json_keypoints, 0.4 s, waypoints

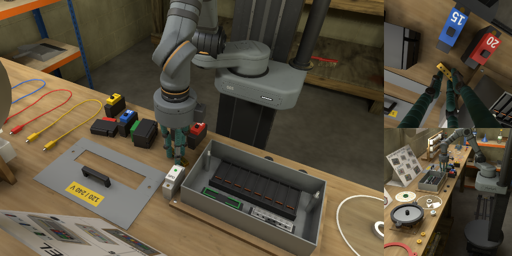R 498 -51 857, 1 1 -100, -93 36 0, 25. Camera 933 198 1401, -68 -32 -66, -45 89 3
{"arm": {"points": [496.9, -52.1, 976.9, 518.7, -59.7, 857.1, 476.7, -43.3, 856.9]}}

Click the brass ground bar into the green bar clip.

{"arm": {"points": [488.2, -44.0, 1059.5, 505.2, -47.8, 939.6, 472.1, -39.6, 939.5]}}
